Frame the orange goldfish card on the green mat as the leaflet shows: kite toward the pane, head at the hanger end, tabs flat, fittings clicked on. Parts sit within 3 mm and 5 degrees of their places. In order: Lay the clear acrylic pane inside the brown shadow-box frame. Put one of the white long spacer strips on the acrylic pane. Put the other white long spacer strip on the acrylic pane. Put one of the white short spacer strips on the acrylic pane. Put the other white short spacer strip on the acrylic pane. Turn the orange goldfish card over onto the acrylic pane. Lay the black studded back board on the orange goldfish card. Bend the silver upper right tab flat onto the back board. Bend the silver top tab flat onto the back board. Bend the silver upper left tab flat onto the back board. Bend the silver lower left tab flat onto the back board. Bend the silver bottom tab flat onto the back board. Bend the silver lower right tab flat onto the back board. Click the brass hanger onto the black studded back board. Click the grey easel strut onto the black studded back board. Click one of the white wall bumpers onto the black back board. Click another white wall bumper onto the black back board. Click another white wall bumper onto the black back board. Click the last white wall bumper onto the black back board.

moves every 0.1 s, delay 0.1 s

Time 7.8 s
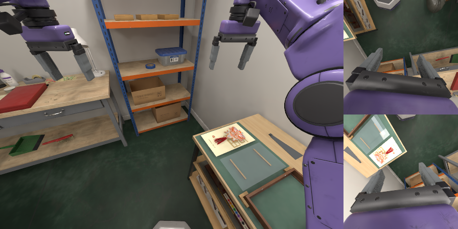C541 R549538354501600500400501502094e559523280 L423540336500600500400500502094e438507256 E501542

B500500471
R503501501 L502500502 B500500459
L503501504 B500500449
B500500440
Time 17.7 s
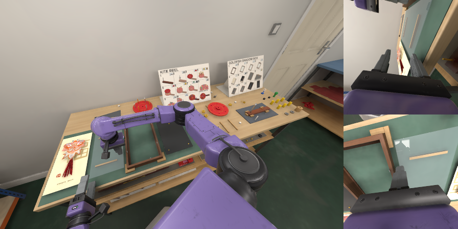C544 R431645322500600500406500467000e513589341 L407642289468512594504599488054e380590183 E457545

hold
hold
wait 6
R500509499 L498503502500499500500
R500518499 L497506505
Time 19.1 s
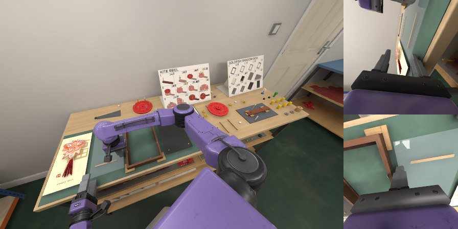C544 R431651322500600500406500466000e513592340 L406645291467512594504599488054e380592186 E457545

R506506502500500500500 L500501500
R506505502
hold
hold
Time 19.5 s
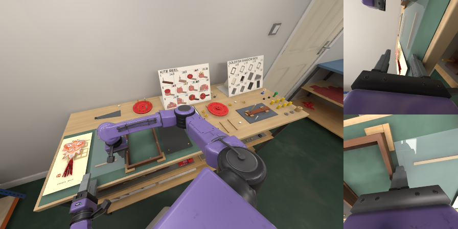C544 R433654323500600500406500466000e515594340 L406646292467512594504599488054e380592187 E457545

hold
hold
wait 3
L498500506
L496500511
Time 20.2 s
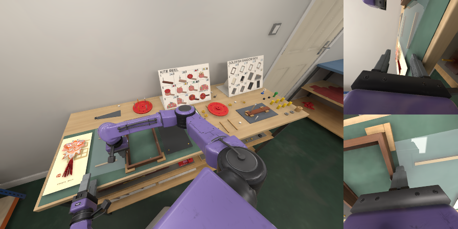C544 R433654323500600500406500466000e515594340 L406646292467512594504599488054e380592187 E457545

L495500516
L495500517
L495500517
R501499501 L495499516
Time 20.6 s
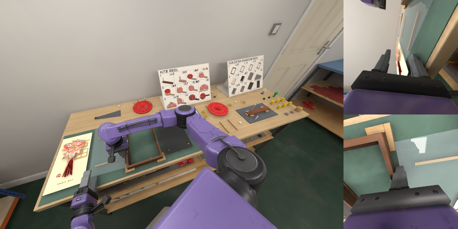C544 R433654323500600500406500466000e515594340 L404646296467512594504599488054e380592190 E457545

R503491501 L497499511
R506479502
R509466503e508483507
R511458504e510479508 L500499500500500500460
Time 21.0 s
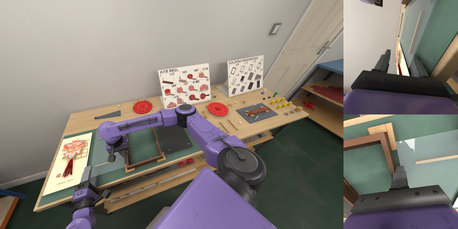C545 R434652323500600500406500466000e516592341 L403646301467512594504599488054e380592193 E457545

R511459504e509480507 L500500500500500500460
R511466503 L501500500500500500460
R508478502 L501499500500500500482
L501499500
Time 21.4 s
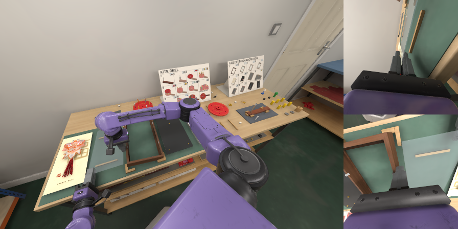C544 R437638324500600500406500466000e520586344 L403646301467512594504599488009e380592194 E457545

hold
hold
hold
hold
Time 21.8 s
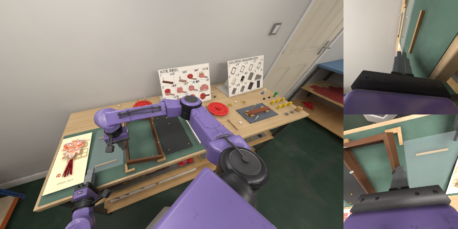C544 R438635324500600500406500466000e520584344 L403646301467513593504599488001e380591193 E457545

hold
hold
L502499501
hold
hold
L501499500
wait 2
R506497512501500500500 L501486500504500501500
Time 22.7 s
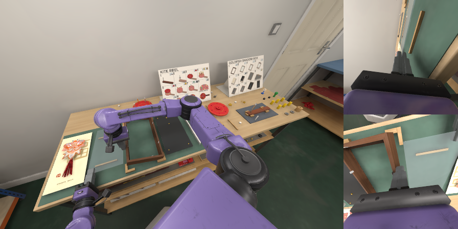C544 R438635324500600500406500466000e520584344 L403646301467513593504599488001e380591194 E457545

R510492524 L503474500506500502500
R517487544503501501500e524494507 L509465502508500503500
R524484564505501501500e528496507 L520466506508500503500
R531486581507501500500e534495507 L540477514e503510520
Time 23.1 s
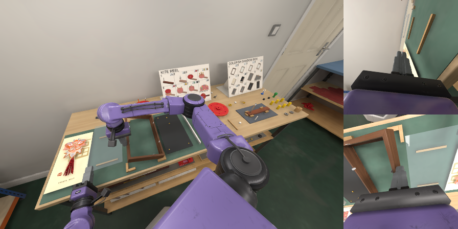C544 R440630330498600499406497466000e524582348 L405638302466506594502600494001e380590195 E457545

R502505507499500500514e500499500 L502503508499500500500 B500500500
R500514500499500500505e492504498
Re487506497
hold
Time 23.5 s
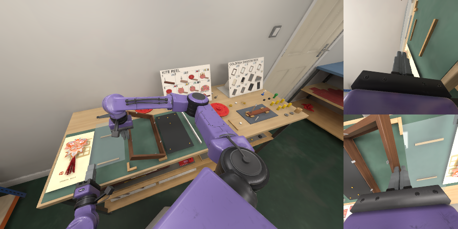C544 R442629333495600496406494467000e529581346 L408637302466506594502600494001e383591195 E457545

R507501499
hold
R504507499 L499500500
hold
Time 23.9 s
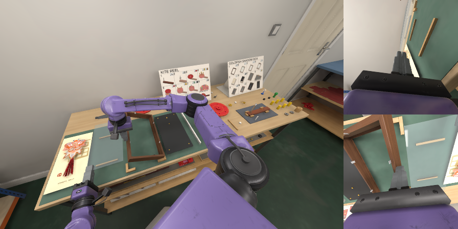C544 R440628333495600498406494466000e527582346 L406637301466506594502600494001e381590193 E457545

hold
hold
hold
R505504499499500498500 L500498500
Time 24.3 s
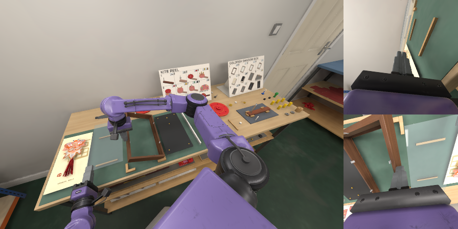C544 R440628333495600498406494466000e526582346 L405637301466506594502600494001e380590192 E457545

R506504499 L493497498
L484497494
L477497492
L476496491
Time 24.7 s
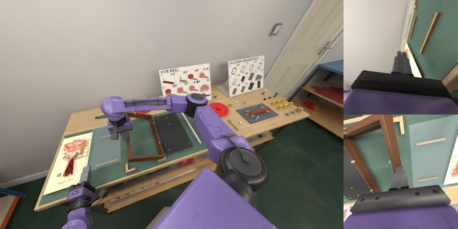C544 R440628333495600498406494466000e526582345 L402637300466506594502600494001e380589190 E457545

L484497494
hold
L499498499
hold
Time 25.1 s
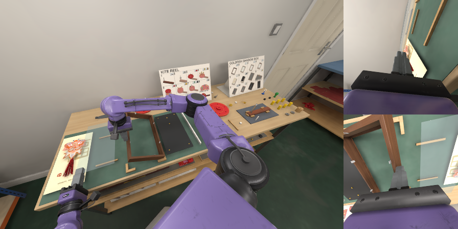C544 R440628333495600498406494466000e527582346 L396637298466506594502600494001e380587186 E457545

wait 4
L503498500
hold
hold
L502498500
hold
hold
R505505498
R503506498
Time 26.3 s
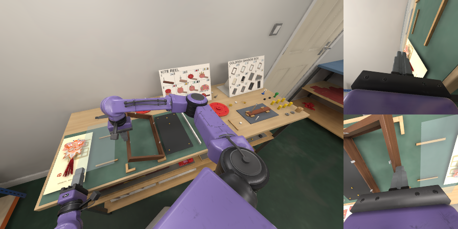C544 R440628333495600498406494466000e527582345 L396636298466506594502600494001e380587185 E457545

R502509497
R500513497
R499516497
R499518497
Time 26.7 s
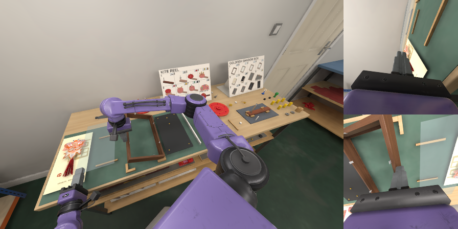C544 R439630332495600498406495466000e525582345 L396636298466506594502600494001e380587185 E457545

R500519497
R500520498
R500522498
R500522498
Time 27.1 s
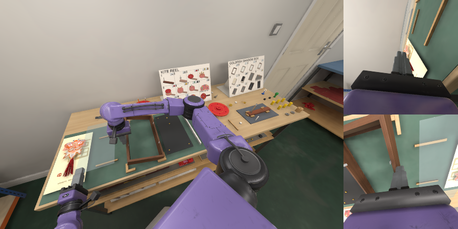C544 R437635332495600498406494466000e524585345 L396636298466506594502600494001e380587186 E457545

R500522499
R501521499
R502519499
R502518499
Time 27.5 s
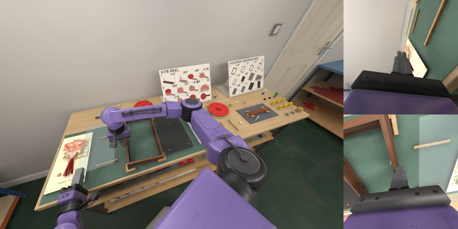C544 R435641331495600498406494466000e522587344 L396636298466506594502600494001e380587186 E457545

R502516499
R503515500
R503513500
R503512500
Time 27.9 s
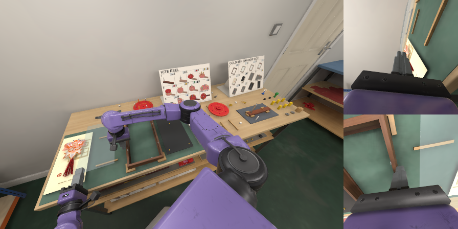C544 R434645331495600498406494466000e521589343 L396636298466506594502600494001e380587185 E457545

R503511500
R503509500
R503507500
R503506500
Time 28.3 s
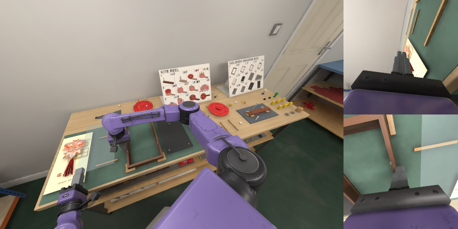C544 R433649330495600498406495466000e520590343 L396636298466506594502600494001e380587185 E457545

hold
hold
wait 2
R499503498
R496499497
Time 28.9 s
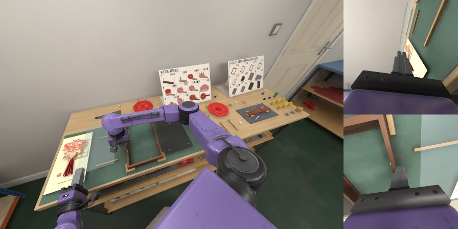C544 R433649330495600498406495466000e519590342 L396636298466506594502600494001e380587186 E457545

R496484497501501498500
R497465499502501497500e491481500
R502451504502501496500e495474502
R508448511502501496500e502471504 L501499498
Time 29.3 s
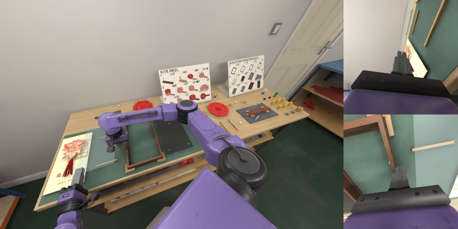C545 R432647329497600498406496467000e516587342 L396636298466506594502600494001e379587185 E457545

R520458528503501498500e517478508 L511497498
R532471545504500500500e531486511 L525494497502501500500
R542482558505500501500e543494512 L543492499
R544487561505500501500e546496510 L555492502502501501500
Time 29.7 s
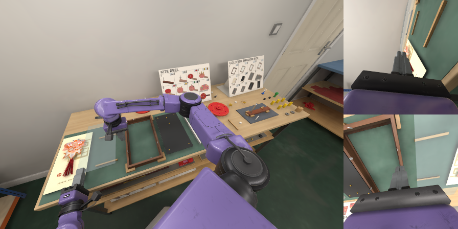C544 R435631335500600501405500468000e521579345 L398636298466506594502600494001e380587186 E457545

R538491552505500501500e539497507 L562494508502501501500
R529493540e529498503 L563497513
R517496523502500500500 L562499517
R508498511 L562499519
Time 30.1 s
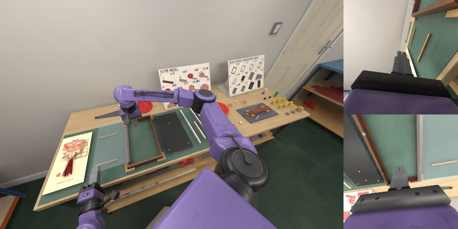C545 R450625355498600507405501468000e534578347 L418633299467504594501600496001e380593197 E457545

L563501520
L561500520
L552501517e527527541
L541500513e523522530
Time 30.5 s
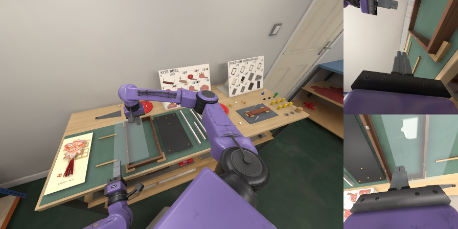C544 R452627358498600508405501468000e536579347 L439634306467504594501600496001e388604215 E457545

L525500508
hold
hold
hold
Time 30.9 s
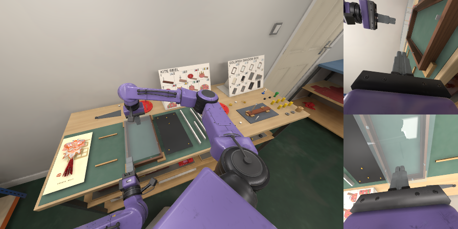C545 R452626358498600508405501468000e536579347 L450634309467504594501600496001e395609223 E457545

hold
L500499500
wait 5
L499500499
L498501499
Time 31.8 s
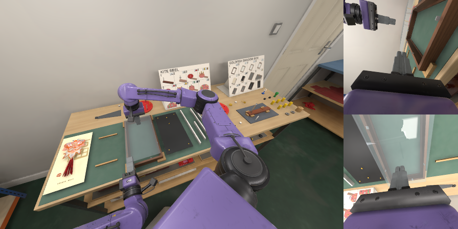C544 R452626358498600508405501468000e536579347 L450634309467504594501600496001e395609223 E457545

hold
L499500500
hold
hold
R498504506501500500500 L500504502498499503500
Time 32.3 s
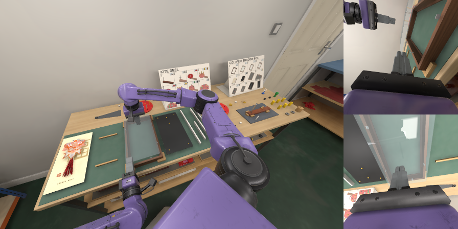C544 R452626358498600508405501468000e536579347 L449634309467504594501600496001e394608223 E457545

R495509512 L499510504495499505500
R493513518 L499513505494499505500
R492515520501500501500 L498513504495500504500
R492515520502500501500 L499509503497501502500
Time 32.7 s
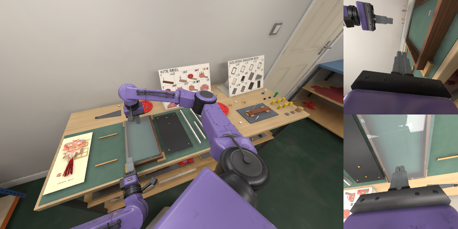C544 R450628362499600509405501468000e535580347 L449637311466508594496599491001e395609224 E457545

R492514519 L499506502499502500500
R492514520502500501500 L500505502501501497500
R492514520502500501500 L499506501502500495500
R492515520502500501500 L500508501502499494500
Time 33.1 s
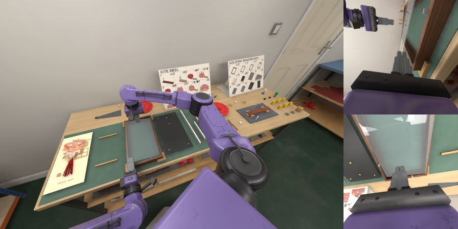C544 R448634369498599510405501468000e532582347 L449640312467509594497599489001e395608224 E457545

R492515520502500501500e489510497 L499508502502499494500
R492515518 L499507502500499495500
R493517516 L498505503498499496500
R495518512501500501500 L498504503
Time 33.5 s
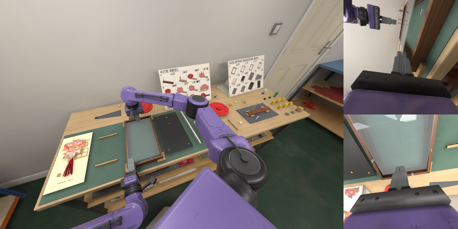C544 R445638375497599512405501468000e528585346 L448642312467510594503599490001e396610224 E457545

R497518509 L499504503498499499500
R498519504 L499503503
R499519502501500500500 L499501503499500500500
R500519501
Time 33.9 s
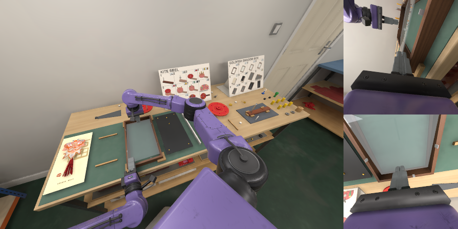C544 R444645378497599512405501468000e525587345 L448644313467514593505599487001e396609224 E457545

R500519500e499509498
R500516500e499509498
R500513499e500509498
R500509500
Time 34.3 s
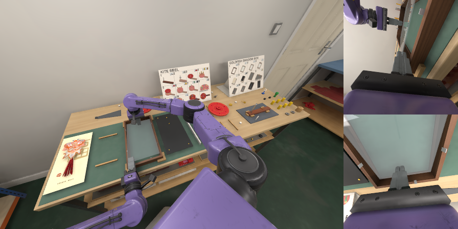C544 R444651379497599513405501468000e525590344 L448644314467515593505599486001e396609225 E457545

R500508499 L500499500
hold
L500499501500500500514
L500499501500500500507
